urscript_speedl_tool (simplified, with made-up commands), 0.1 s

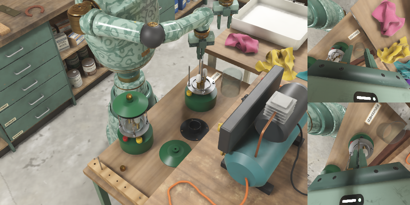R 154 966 1219, -1 100 1, 100 1 8, 4. L 278 902 1361, 0 100 0, 100 0 1, 35. Base. Camera 1209, -5 72 69, 100 6 0

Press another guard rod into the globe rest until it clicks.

right: speedl(in_tool([0.000, -0.002, 0.017, 0.00, 0.00, 0.00]), a=5)
right: rq_move(254)
left: speedl(in_tool([0.000, 0.000, 0.000, 0.00, 0.00, 0.00]), a=5)
left: rq_move(173)
set_base([0.000, 0.000, 0.00])
